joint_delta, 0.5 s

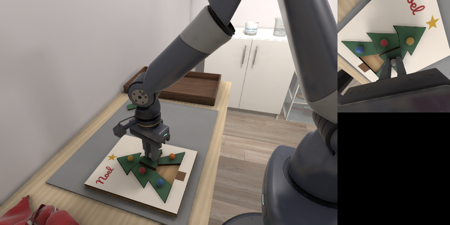R joints -10 43 92 0 45 -68, 499 74 54, 1 0 -100, 98 -21 1, 16. Torso joints 474. Base. Camera 258 456 511, 35 -75 -56, -91 -41 -2

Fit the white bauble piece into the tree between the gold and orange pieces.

R499510501500490501496 B500500500
